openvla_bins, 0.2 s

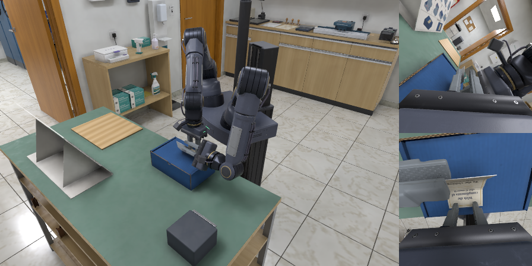R -24 66 1168, 0 85 53, -75 -35 56, 31. L -53 52 1081, -75 -35 56, 40 -92 -4, 16. Base. Camera 770, 0 -85 -53

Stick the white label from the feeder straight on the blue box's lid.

128 128 128 128 128 128 71 129 131 127 127 135 116 38 128 128 128
